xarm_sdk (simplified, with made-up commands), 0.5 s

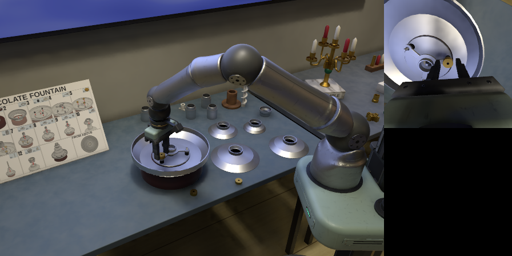R 587 -168 120, 0 1 -100, 59 81 0, 38. Base. Camera 476 828 874, 0 -84 -54, -100 -1 1
arm.set_servo_cartesian([586.7, -168.2, 120.2, 179.8, -0.3, 143.7])
arm.set_gripper_position(295)
base.move(0.0, 0.0, 0.0)

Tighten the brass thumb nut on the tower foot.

arm.set_servo_cartesian([586.8, -168.1, 118.3, 179.9, -0.2, 143.8])
base.move(-0.1, 0.0, 0.0)
